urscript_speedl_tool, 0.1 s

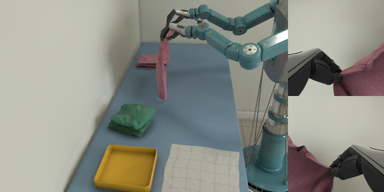R 129 552 1764, -72 69 0, -69 -72 0, 0, tips 16 40 125, 22 53 126, 4 44 124. L 83 551 1509, -68 69 25, 65 72 -24, 0, tips 14 -39 125, 22 -48 125, 4 -49 126. Base. Camera 966, -2 52 86, 100 4 0

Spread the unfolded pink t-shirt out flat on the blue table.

speedl(in_tool([0.007, -0.116, 0.053, 0.16, 0.00, 0.00]), a=5) # right
rq_move(255) # right
set_thumb([0.000, 0.000, 0.000]) # right
set_index([0.000, 0.000, 0.000]) # right
set_middle([0.000, 0.000, 0.000]) # right
speedl(in_tool([0.008, 0.117, 0.050, -0.14, 0.00, 0.00]), a=5) # left
rq_move(255) # left
set_thumb([0.000, 0.000, 0.000]) # left
set_index([0.000, 0.000, 0.000]) # left
set_middle([0.000, 0.000, 0.000]) # left
set_base([0.000, 0.000, 0.00])
